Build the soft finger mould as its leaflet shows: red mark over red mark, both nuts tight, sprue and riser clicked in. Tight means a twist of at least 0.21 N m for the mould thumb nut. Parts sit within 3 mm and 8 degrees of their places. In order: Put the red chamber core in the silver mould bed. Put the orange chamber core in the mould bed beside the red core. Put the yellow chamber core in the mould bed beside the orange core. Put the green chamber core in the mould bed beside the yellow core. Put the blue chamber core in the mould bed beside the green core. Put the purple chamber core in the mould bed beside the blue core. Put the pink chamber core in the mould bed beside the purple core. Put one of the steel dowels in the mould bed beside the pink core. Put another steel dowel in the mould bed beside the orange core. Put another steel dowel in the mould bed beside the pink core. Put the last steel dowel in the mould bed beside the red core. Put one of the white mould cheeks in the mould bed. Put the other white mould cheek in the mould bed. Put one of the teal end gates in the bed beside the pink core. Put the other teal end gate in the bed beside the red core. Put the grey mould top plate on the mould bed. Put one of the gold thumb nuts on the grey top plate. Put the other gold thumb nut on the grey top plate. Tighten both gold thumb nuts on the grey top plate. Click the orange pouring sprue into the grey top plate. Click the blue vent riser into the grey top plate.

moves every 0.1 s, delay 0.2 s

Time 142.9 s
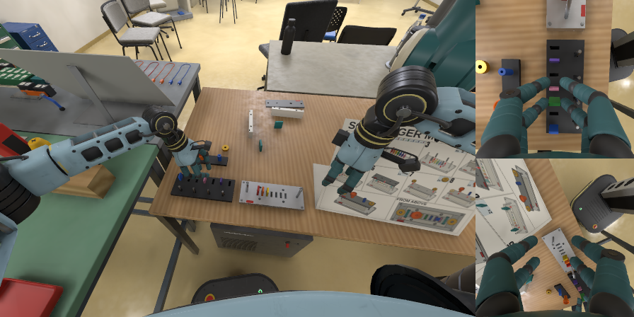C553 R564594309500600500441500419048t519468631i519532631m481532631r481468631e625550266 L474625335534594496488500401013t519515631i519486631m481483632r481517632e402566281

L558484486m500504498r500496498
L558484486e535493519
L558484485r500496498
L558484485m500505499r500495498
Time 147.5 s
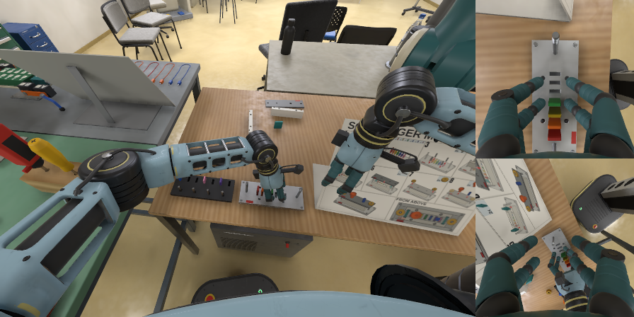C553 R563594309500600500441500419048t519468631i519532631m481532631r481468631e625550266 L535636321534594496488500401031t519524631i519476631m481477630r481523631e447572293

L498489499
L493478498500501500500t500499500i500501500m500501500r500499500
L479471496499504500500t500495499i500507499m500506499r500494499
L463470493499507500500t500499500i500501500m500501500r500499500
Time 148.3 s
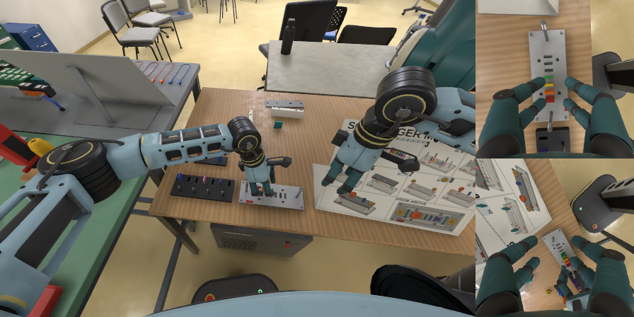C553 R563594309500600500441500419048t519468631i519532631m481532631r481468631e625550266 L522623319534594493480500402027t519522631i519478631m481479631r481522631e434567294

L441472490498511501500
L441472490497511502500
L441471490497511502500
L442472490498511502500
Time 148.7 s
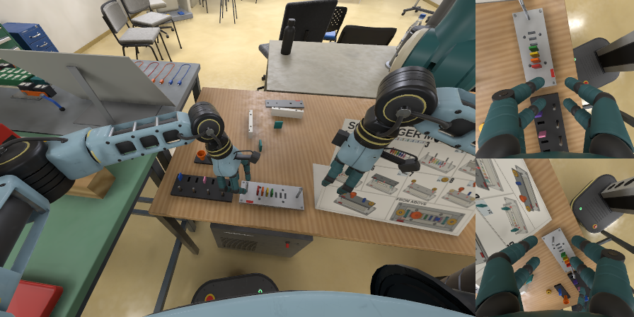C553 R563594309500600500441500419048t519468631i519532631m481532631r481468631e625550266 L501613316532594488467499405028t519522631i519478631m481478631r481522631e416562290

L447475491498510501500
L455479492498508501500
L471487494498505501500
hold
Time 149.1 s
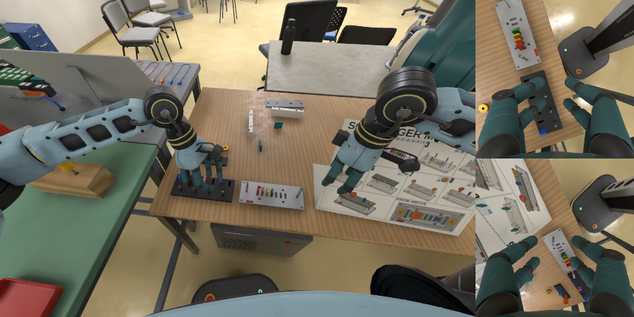C553 R563594310500600500441500419048t519468631i519532631m481532631r481468631e625550266 L481604313529594482456497410028t519522631i519478631m481478631r481522631e402558283

hold
hold
hold
B500499499
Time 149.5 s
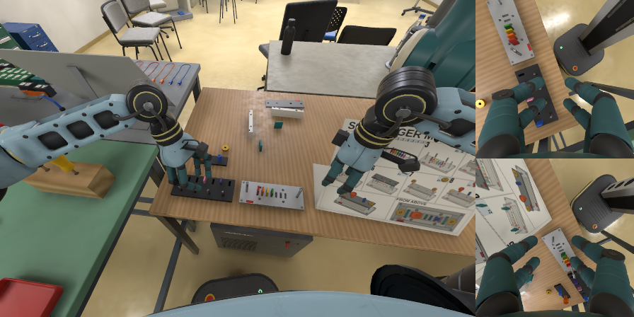C553 R563594310500600500441500419048t519468631i519532631m481532631r481468631e625550266 L476601312528594480453495412028t519522631i519478631m481478631r481522631e398557279

B498495490
B496487473
B493479455
B490473443
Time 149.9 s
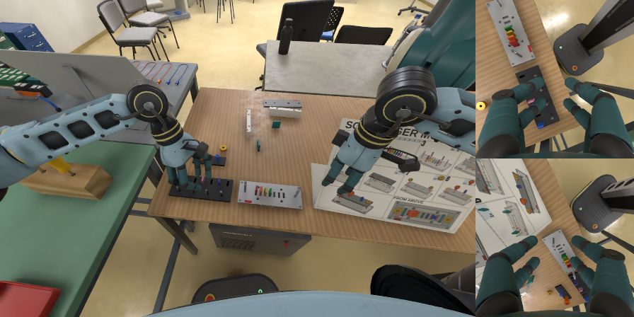C553 R564594309500600500441500419048t519468631i519532631m481532631r481468631e625550267 L476601312528594480453495412028t519522631i519478631m481478631r481522631e398557278

B489470439
B490472443
B492477453
B494485468
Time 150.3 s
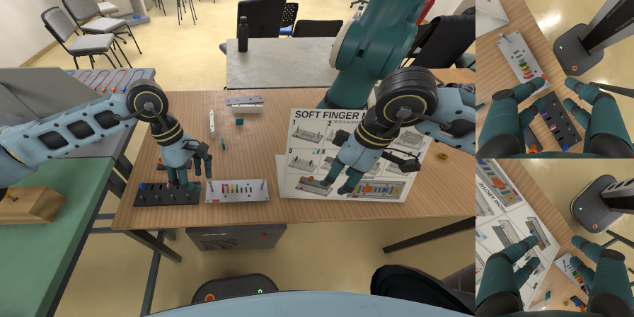C553 R563594309500600500441500419048t519468631i519532631m481532631r481468631e622550268 L476601312528594480453495412028t519522631i519478631m481478631r481522631e394557277

hold
hold
hold
hold
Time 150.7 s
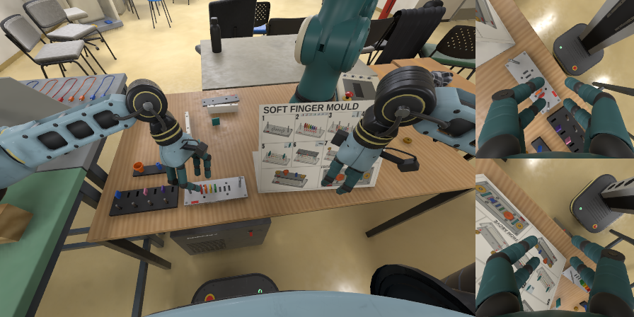C553 R563594310499600500441500419048t519468631i519532631m481532631r481468631e624550267 L475601312528594480453495412028t519522631i519478631m481478631r481522631e397557280

hold
hold
hold
hold
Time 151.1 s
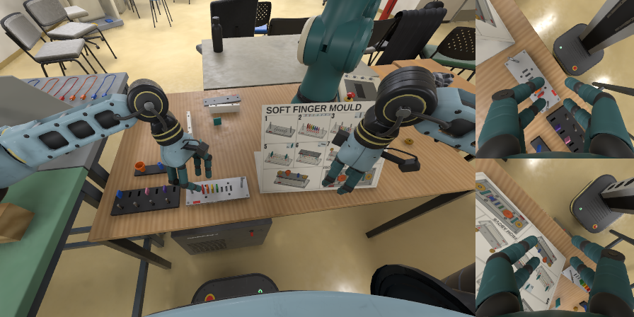C553 R563594309500600500441500419048t519468631i519532631m481532631r481468631e625550266 L476601312528594480453495412028t519522631i519478631m481478631r481522631e398557280

hold
hold
hold
L486505501500497500500
L472510503501493500500
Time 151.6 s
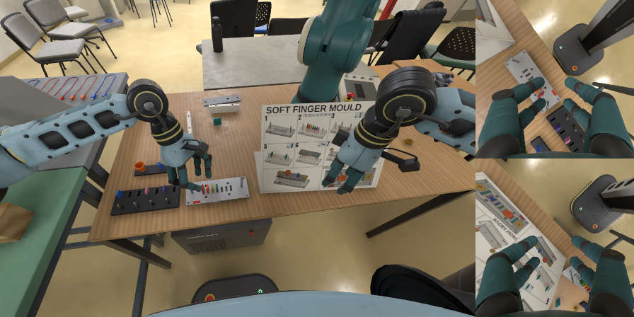C553 R563594310500600500441500419048t519468631i519532631m481532631r481468631e625550266 L476601312528594480453495412028t519522631i519478631m481478631r481522631e398557280

L457516504501489500500
L449518505501487500500
L445520505501486500500
L444521506501486500500
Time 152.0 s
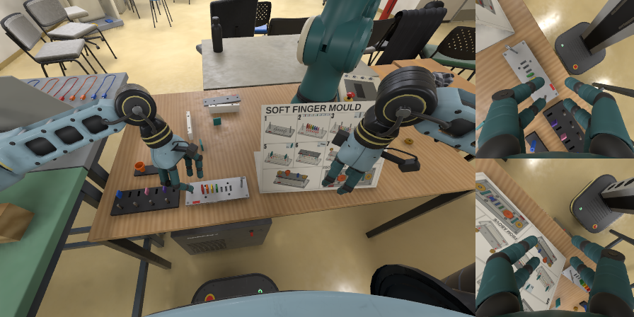C553 R563594309500600500441500419048t519468631i519532631m481532631r481468631e625550266 L468604313529594483460496409028t519522631i519478631m481478631r481522631e393558274

L444521506501486500500
L444521506501486500500
L445521506502486500500
L445520506502486501500
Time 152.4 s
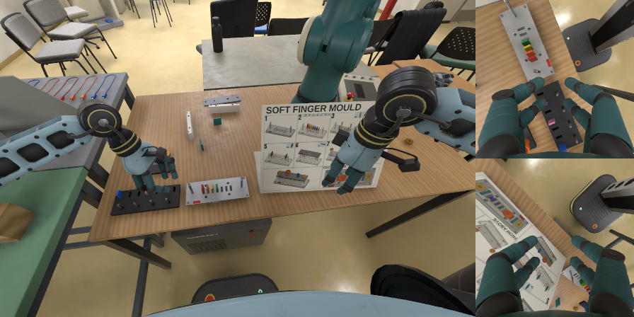C553 R564594310500600500441500419048t519468631i519532631m481532631r481468631e625550266 L448612316533594489476497403028t519522631i519478631m481478631r481522631e384559261

L445520506501486501500
L445520507501486501500
L445521507501486500500
L447521506502487500500
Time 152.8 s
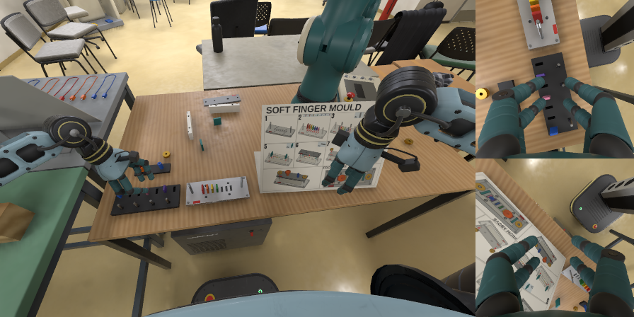C553 R564594310500600500441500419048t519468631i519532631m481532631r481468631e626550266 L429620318534594496494498400028t519522631i519478631m481478631r481522631e379559251

L458520504501489501500
L470517502501492501500
L485511501
L494505500
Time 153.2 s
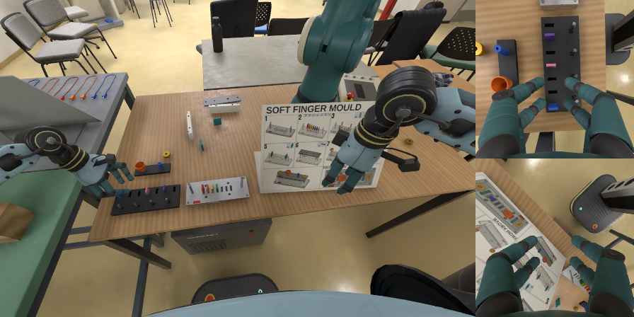C553 R564594310500600500441500419048t519468631i519532631m481532631r481468631e626550266 L410627321535594503510499400028t519522631i519478631m481478631r481522631e378560246

hold
hold
hold
hold
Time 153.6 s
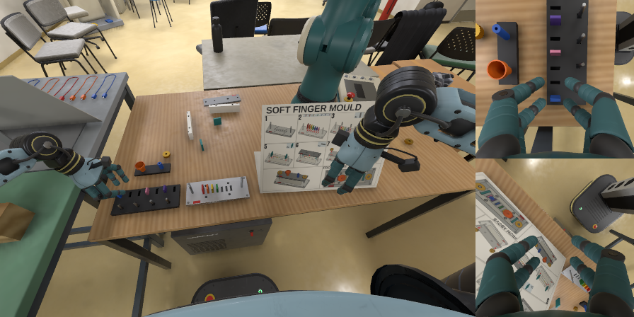C553 R564594310500600500441500419048t519468631i519532631m481532631r481468631e626550266 L406630322534594504513500401028t519522631i519478631m481478631r481522631e378560245

hold
L502499500e500497502
hold
hold
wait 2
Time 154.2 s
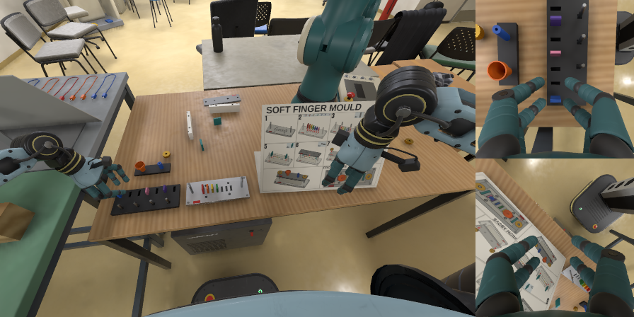C553 R564594310500600500441500419048t519468631i519532631m481532631r481468631e626550266 L406630322534594505513500401028t519522631i519478631m481478631r481522631e378559246

L499504498
L498508497500499500500
L498511497
L499510498t500496500i500505500m500504500r500496500
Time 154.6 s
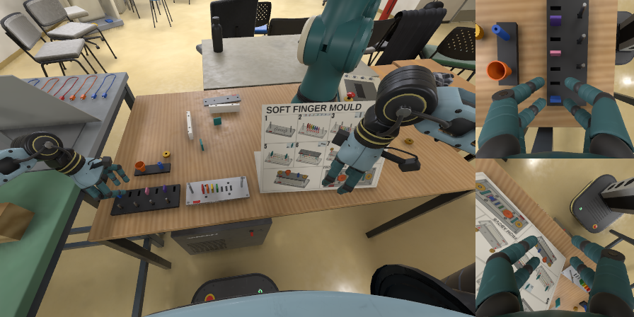C553 R564594310500600500441500419048t519468631i519532631m481532631r481468631e625550266 L406631322534594504513500401028t519522631i519478631m481478631r481522631e378559246

L500510499
L500509499t500496500m500504500r500496500
L500506499m500502500r500498500
L500503499t500494498i500509497m500509497r500491497
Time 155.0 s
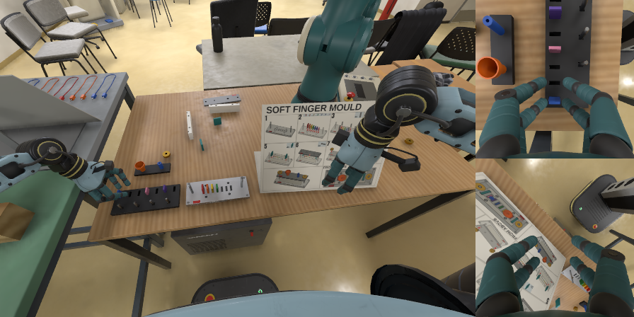C553 R564594310500600500441500419048t519468631i519532631m481532631r481468631e626550266 L406635321534594505514500401021t519519631i519481631m481481631r481519631e378560246

Lt500487495i500521491m500521491r500479491
Lt500481491i500529484m500530484r500470484
Lt500487494i500520489m500527486r500473486
Lt500496499i500507497m500520491r500480491
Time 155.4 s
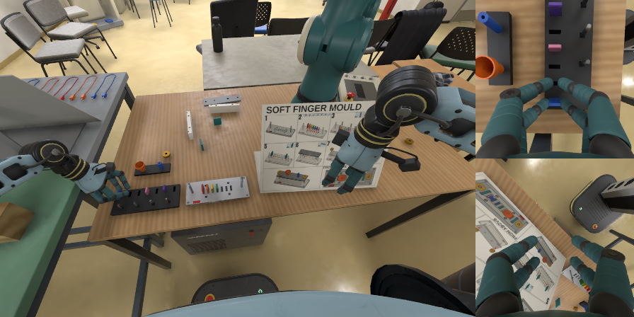C553 R564594310500600500441500419048t519468631i519532631m481532631r481468631e626550266 L406636321534594505514500401000t519509628i519494626m481485630r481515630e378561246

Lt500503501i500497502m500511496r500489496
Lt500509503i500488504m500502499r500498499
Lt500508503i500488505m500500501r500500501
Lt500505503
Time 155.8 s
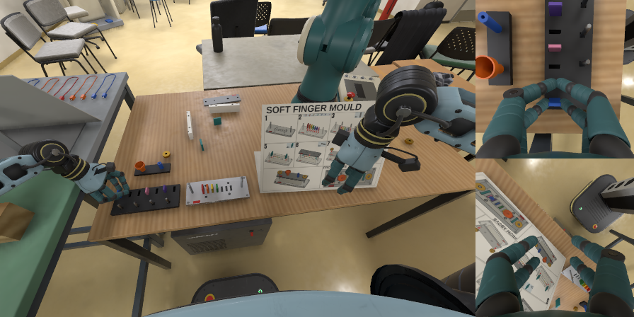C553 R564594310500600500441500419048t519468631i519532631m481532631r481468631e626550266 L406636321534594505514500401000t519510628i519495626m481485630r481515630e378561246

Lr500498501
Lm500503500
Lr500497500
Lt500499500i500500501
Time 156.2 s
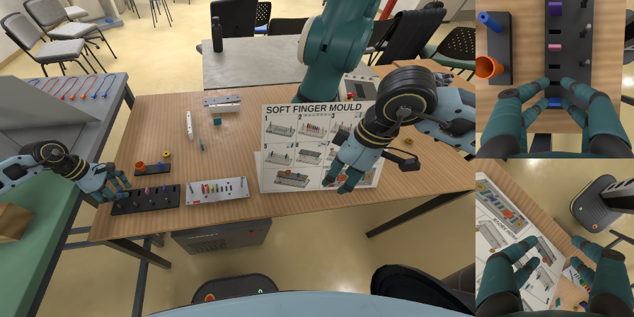C553 R564594310500600500441500419048t519468631i519532631m481532631r481468631e625550266 L406636321534594505514500401015t519516631i519485631m481483632r481517632e378561246

Li500501500m500503499r500496499
Li500501500m500504499
L501496500
L502486500r500496498
L508478504m500505499r500495498
L523478512
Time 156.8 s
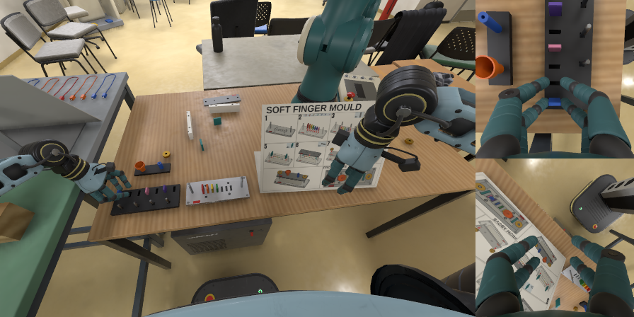C553 R564594310500600500441500419048t519468631i519532631m481532631r481468631e626550266 L406636321534594505514500401014t519515631i519485631m481483632r481517632e378561246

L539484519
L552490524m500505498r500495498
L559493525m500506498
L562494522
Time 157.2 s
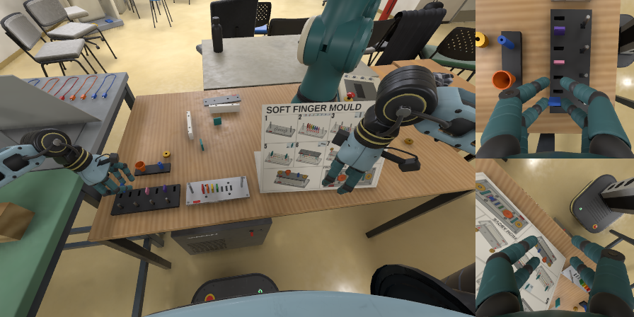C553 R564594310500600500441500419048t519468631i519532631m481532631r481468631e626550266 L413629325534594505514500401014t519515631i519485631m481483632r481516632e379560249

L563494518m500506498r500494498e520503536
L564494513
L565494509m500506497
L566494504
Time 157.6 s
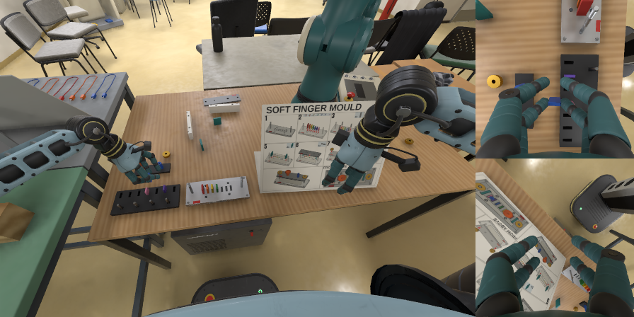C553 R563594310500600500441500419048t519468631i519532631m481532631r481468631e625550266 L434627333533594504514500401014t519515631i519485631m481484632r481516631e385563262

L566494499m500507497
L566494493r500493498
L565495489
L564495484
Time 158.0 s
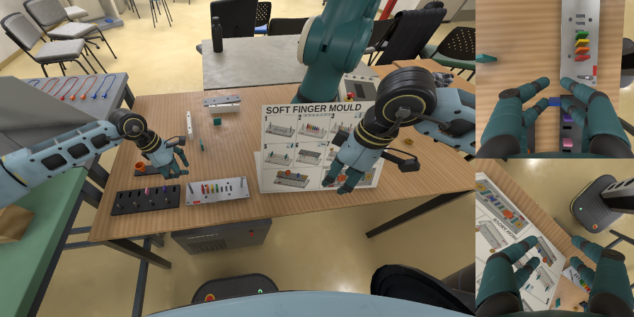C553 R563594309500600500441500419048t519468631i519532631m481532631r481468631e625550266 L458625336533594504514500401014t519515631i519485631m481484631r481516631e393564273

L560497481
L552504481m500507498r500492497
L541513484
L525522490m500508498
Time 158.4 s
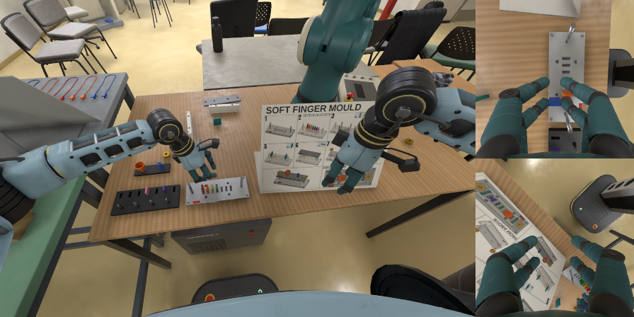C553 R563594309500600500441500419048t519468631i519532631m481532631r481468631e625550266 L481624331533594505514500401014t519515631i519485631m481484631r481516631e402566281

L511524494
L503517497
Lr500492497
Lm500509497
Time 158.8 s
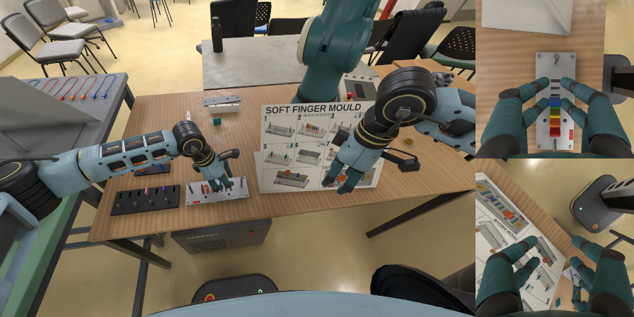C553 R563594309500600500441500419048t519468631i519532631m481532631r481468631e625550266 L492630327533594505514500401014t519515631i519485631m481484631r481516631e409569285

hold
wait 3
L498499499m500510497r500491498
L497499499r500491497
Lm500510496
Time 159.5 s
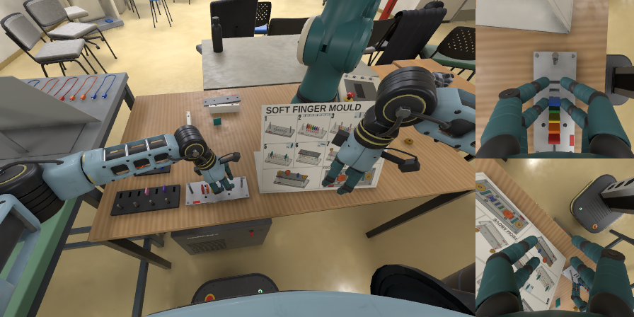C553 R563594309500600500441500419048t519468631i519532631m481532631r481468631e625550266 L492632327534594505514500401014t519515631i519485631m481484631r481516631e409570284

hold
hold
Lr500490497
L500500499
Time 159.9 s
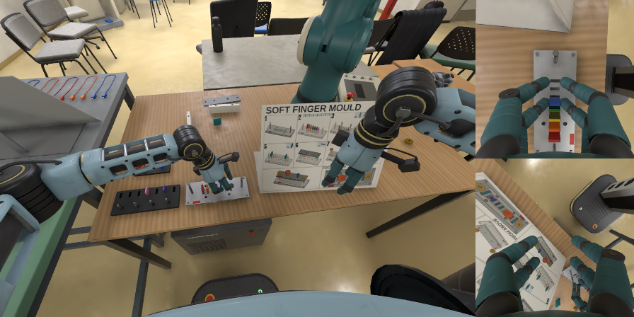C553 R563594309500600500441500419048t519468631i519532631m481532631r481468631e625550266 L492632327534594505514500401014t519515631i519485631m481484631r481516631e409570284

L500500499502500500500
L500500498503500500500
L500500498504500500500r500489496
L500500497504501500500m500510497
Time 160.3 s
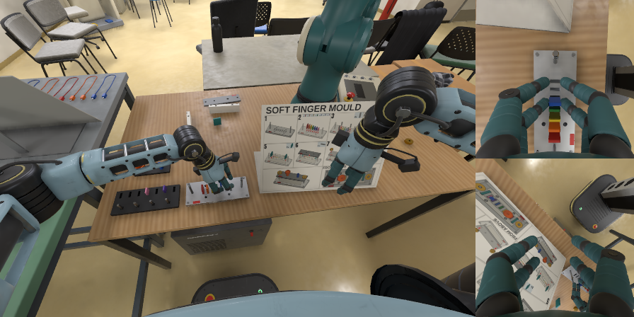C553 R563594309500600500441500419048t519468631i519532631m481532631r481468631e625550266 L492632327534594505514500401014t519515631i519485631m481485631r481516632e409570284

L500501498504501501500
L500502498
L500504499502500500500
L500505499m500511496r500489496
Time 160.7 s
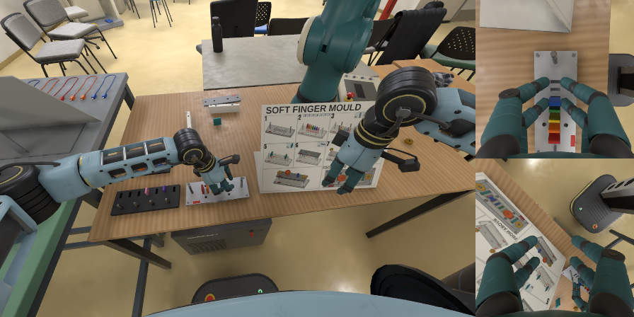C553 R563594310500600500441500419048t519468631i519532631m481532631r481468631e625550266 L492633327533594510513505401014t519515631i519485631m481484631r481516631e408570284

L499505499
L499506499r500488495
L499499499
Lr500489496
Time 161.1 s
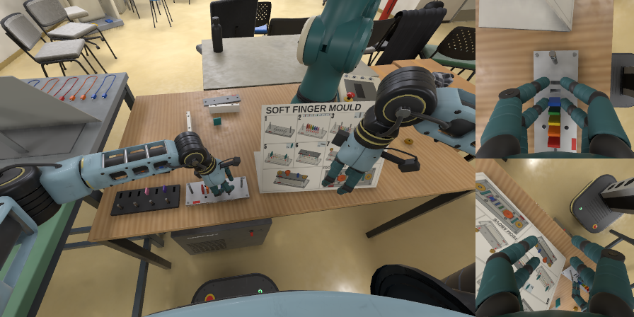C553 R563594310500600500441500419048t519468631i519532631m481532631r481468631e625550266 L492634327533594511513507401014t519515631i519485631m481484631r481516631e408571283

L500498499
Lm500513495
hold
hold
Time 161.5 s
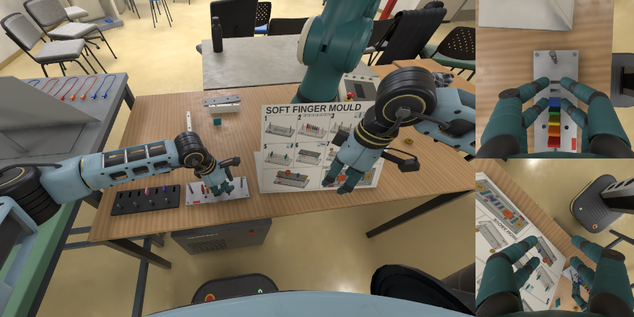C553 R563594310500600500441500419048t519468631i519532631m481532631r481468631e625550266 L492634327533594511513507401014t519515631i519485631m481483631r481515631e408571283

Lm500513495
L499496499
L499494499m500514495
L499494499
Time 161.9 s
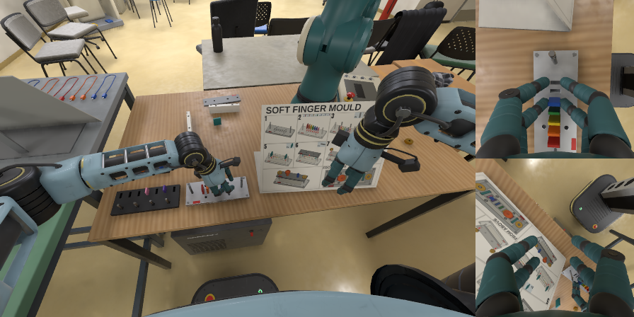C553 R563594310500600500441500419048t519468631i519532631m481532631r481468631e625550266 L492634327533594511513507401014t519515631i519485631m481484631r481515631e408571283

Lr500489497
hold
Lm500514495
Lr500488496
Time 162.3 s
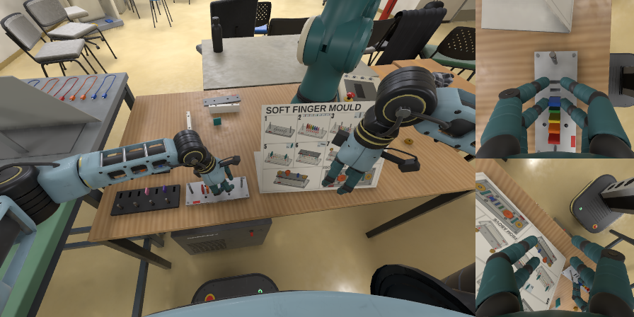C553 R563594310500600500441500419048t519468631i519532631m481532631r481468631e625550266 L492633327533594511513507401014t519515631i519485631m481484631r481516631e408570283

hold
L500499499499500500500r500487495
L499499501495500500500
L499499502491499500500
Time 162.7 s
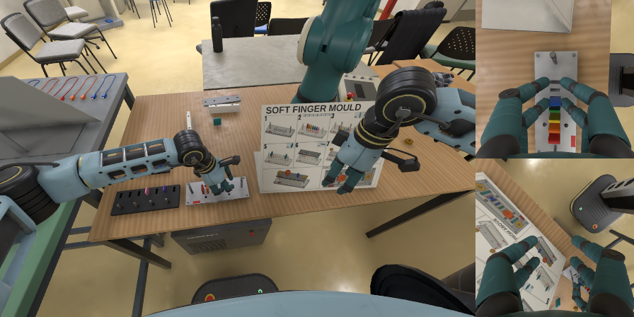C553 R563594310500600500441500419048t519468631i519532631m481532631r481468631e625550266 L492633327533594511513507401014t519515631i519485631m481485631r481517632e408570283

L499499502492499500500
Lr500486494
hold
hold
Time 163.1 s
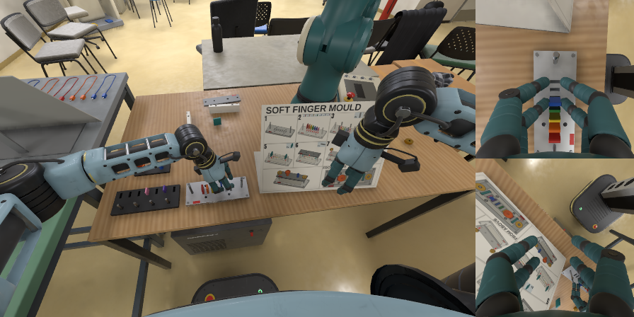C553 R563594309500600500441500419048t519468631i519532631m481532631r481468631e625550266 L492632327533594503514498401014t519515631i519485631m481485631r481516632e410570285

Lm500513495
L499500499r500486494
L500501499
L500503499500500501500
L500504499r500485494
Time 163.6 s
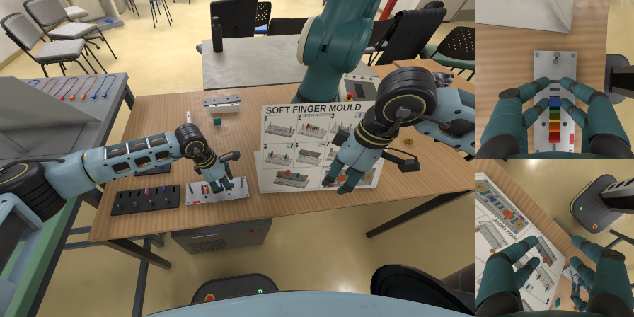C553 R563594309500600500441500419048t519468631i519532631m481532631r481468631e625550266 L492632327533594503514498401014t519515631i519485631m481485631r481516631e410570285

L499505499
L499506499
L499506499
L500506499
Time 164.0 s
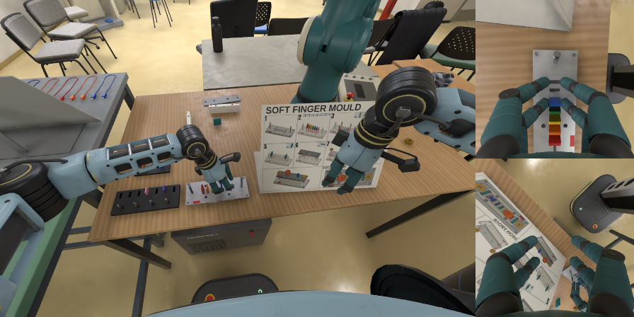C553 R563594309500600500441500419048t519468631i519532631m481532631r481468631e625550266 L492634327532595503514498401014t519515631i519485631m481485631r481516631e410571285

L500505499
hold
Lr500484494
hold
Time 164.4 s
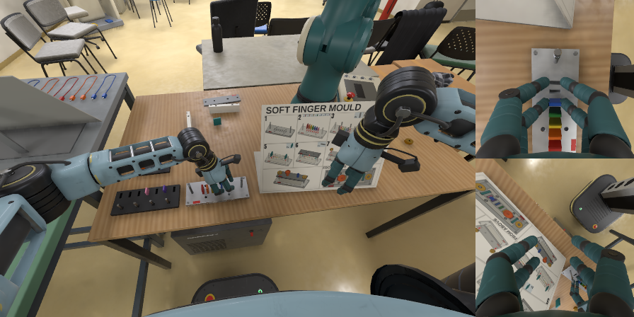C553 R563594309500600500441500419048t519468631i519532631m481532631r481468631e625550266 L492636327532595503514498401014t519515631i519485631m481485631r481516631e411572285

hold
Lt500509500i500491500m500503496r500494495
Lm500501496r500495495
L499500499m500500497r500497496
Lm500500498r500499498
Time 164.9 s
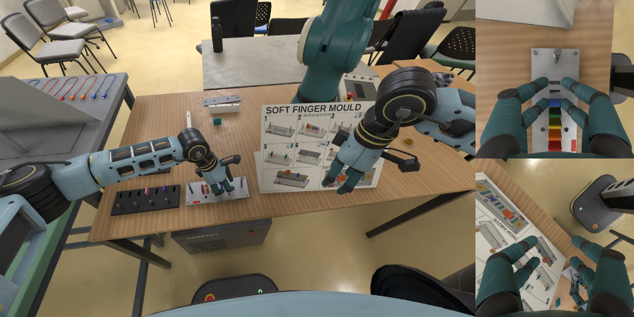C553 R563594309500600500441500419048t519468631i519532631m481532631r481468631e625550266 L492636327532595503514498401022t519520631i519481631m481483630r481516630e411572285

Lm500499499r500501499
Lm500499500r500502500
Lm500498501r500503501
Lm500496502r500505502
